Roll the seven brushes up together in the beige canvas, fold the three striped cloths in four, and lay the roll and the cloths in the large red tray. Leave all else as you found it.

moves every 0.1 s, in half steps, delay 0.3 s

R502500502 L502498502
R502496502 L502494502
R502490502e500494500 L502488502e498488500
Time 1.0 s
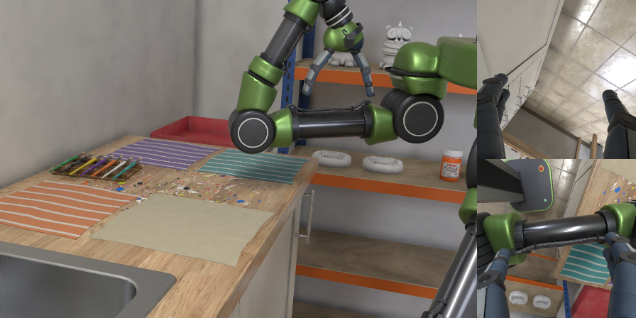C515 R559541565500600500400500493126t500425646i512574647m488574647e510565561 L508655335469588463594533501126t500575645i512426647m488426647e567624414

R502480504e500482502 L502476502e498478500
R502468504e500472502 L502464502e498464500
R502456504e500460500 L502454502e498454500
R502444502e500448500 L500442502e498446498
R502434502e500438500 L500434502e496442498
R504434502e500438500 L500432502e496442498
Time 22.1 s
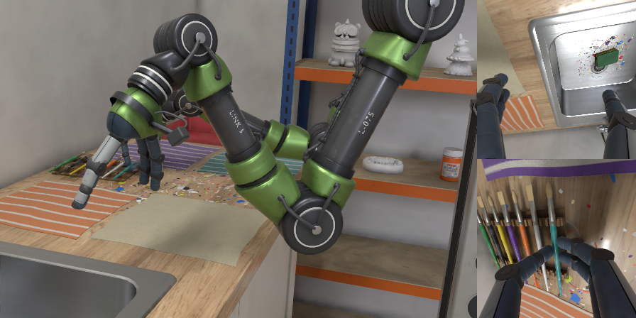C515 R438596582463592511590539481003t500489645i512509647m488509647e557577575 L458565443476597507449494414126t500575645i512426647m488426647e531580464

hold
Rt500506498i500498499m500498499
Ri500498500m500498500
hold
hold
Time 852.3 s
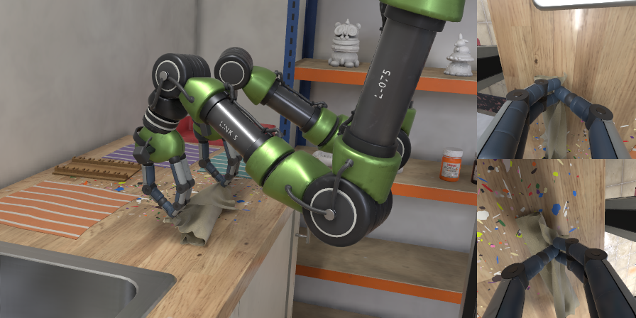C515 R496587531523597493589476462000t500494646i512503647m488504647e577564528 L474585481523597493410524535000t500506645i512497647m488497647e541563433

R490504505 L490506503
R488506505 L488508503
R486508507500498498500 L486510503500498500500
R486508507 L486510503
R486508507 L488510505
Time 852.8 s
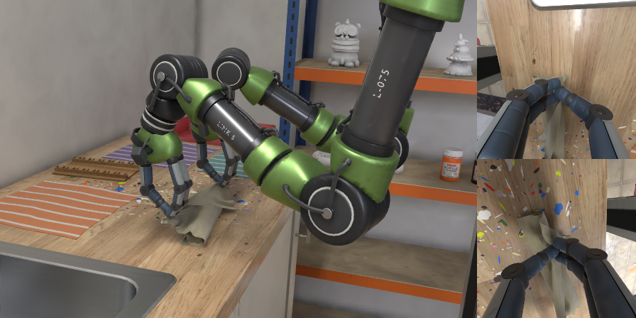C515 R494587531524597492589475462000t500494646i512503647m488504647e576564528 L473586481524597492409525534000t500506645i512497647m488497647e540563434

R488508507 L488510503500498500500
R486508507498498498500 L490510503
R486510505 L490512503500498502500
R486512505 L490514503500498502500
R488512505 L490514503
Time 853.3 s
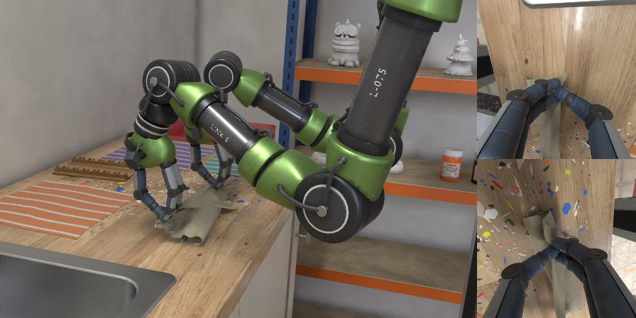C515 R491589533525596492589474463000t500494646i512503647m488504647e573563529 L470588482524597492409525533000t500506645i512497647m488497647e538563435

R490512505500500498500 L492514503498496500500
R490512505 L492516503
R490512505 L494516502
R490512505 L494516500500498500500
R490512503500500500500 L494516500
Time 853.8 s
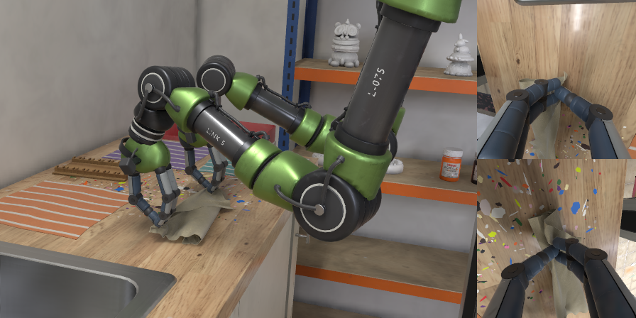C515 R488592534527596491589472464000t500494646i512503647m488504647e570563529 L467591483524597492408525532000t500506645i512497647m488497647e538562436

R492512503 L494514500500498502500
R494512502500500498500 L496514500500498502500
R496512502 L498514500
R496510502 L500512500
hold
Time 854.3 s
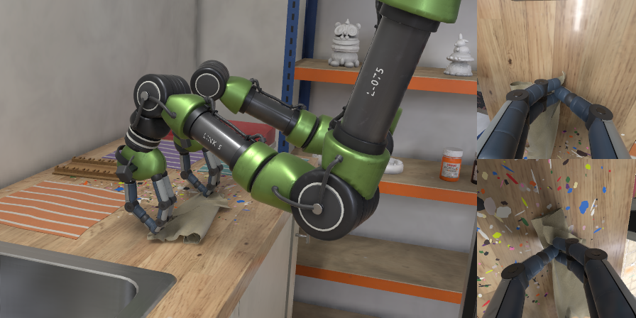C515 R486594535527596491589471464000t500494646i512503647m488504647e569563529 L466595484524597492408525530000t500506645i512497647m488497647e537562436

hold
hold
hold
hold
hold
